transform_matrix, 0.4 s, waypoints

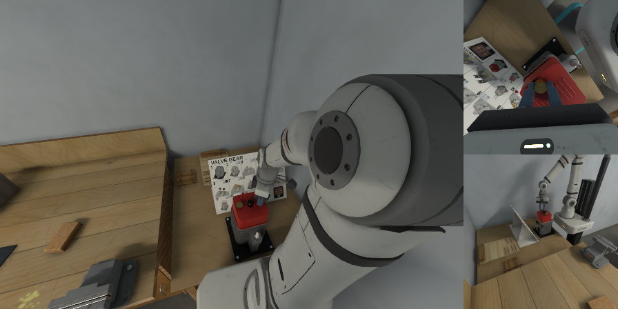R 338 -60 243, 0 1 -100, -84 54 0, 25. Base. Camera 7 134 784, 75 -16 -64, -21 -98 0
matrix: -0.543 -0.839 0.005 0.338 -0.839 0.544 0.011 -0.060 -0.012 0.002 -1.000 0.243; gripper: 0.025
base: 0.000 0.000 0.000

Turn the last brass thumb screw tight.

matrix: -0.994 -0.109 0.002 0.338 -0.109 0.994 0.008 -0.064 -0.003 0.007 -1.000 0.244; gripper: 0.000
